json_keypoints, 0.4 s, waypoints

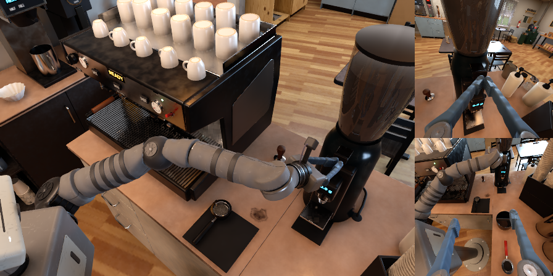R 337 -200 1443, 46 63 -63, 79 -61 -2, 124. L 878 142 1298, 87 32 -37, 35 -94 0, 0. Camera 474 -330 1969, 6 70 -71, 99 -15 -6
{"right": {"points": [281.3, -275.7, 1517.9, 279.5, -156.6, 1444.4, 393.8, -244.1, 1441.0]}, "left": {"points": [773.1, 103.2, 1342.0, 881.3, 132.7, 1298.0, 874.3, 151.5, 1298.0]}}

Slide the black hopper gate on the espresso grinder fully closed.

{"right": {"points": [281.3, -275.8, 1517.9, 279.4, -156.7, 1444.5, 393.8, -244.1, 1441.0]}, "left": {"points": [774.4, 103.9, 1340.0, 882.7, 132.9, 1296.0, 875.7, 152.1, 1296.0]}}
